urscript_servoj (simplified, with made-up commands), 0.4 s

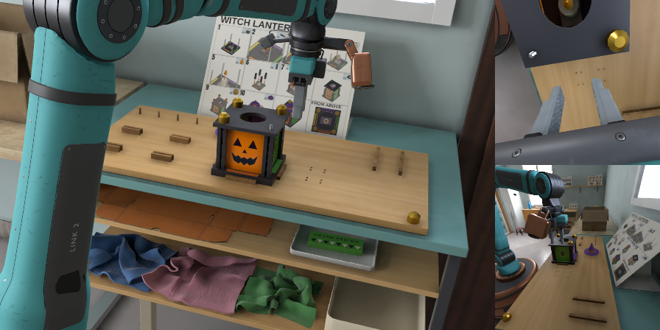R joints 17 9 92 0 79 65, 717 -200 179, 0 1 -100, 99 13 0, 37. Camera -422 -456 607, 86 27 -44, 33 -94 7
servoj([0.2974, 0.1522, 1.6000, 0.0064, 1.3840, 1.1408])
rq_move(170)

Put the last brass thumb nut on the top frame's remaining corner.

servoj([0.4678, 0.1748, 1.6174, -0.0040, 1.3412, 0.3841])
